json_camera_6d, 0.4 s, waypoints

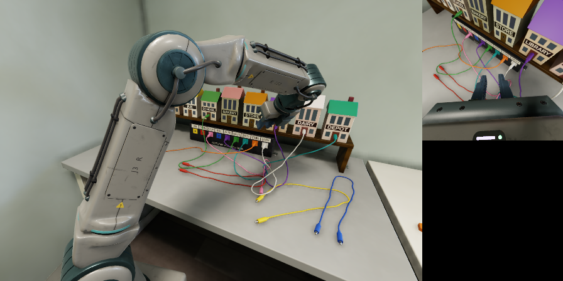R 186 -54 663, -21 39 89, 95 -13 28, 24. Base. Camera 430, 1 -90 -43
{"arm": {"position": [0.186, -0.054, 0.663], "rotation": [-0.227, -0.910, 0.346, 0.950, -0.129, 0.285], "gripper": 0.024}, "base": [0.000, 0.000, 0.000]}

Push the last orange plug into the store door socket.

{"arm": {"position": [0.085, -0.045, 0.664], "rotation": [-0.513, -0.835, 0.200, 0.723, -0.295, 0.625], "gripper": 0.024}, "base": [0.000, 0.000, 0.000]}
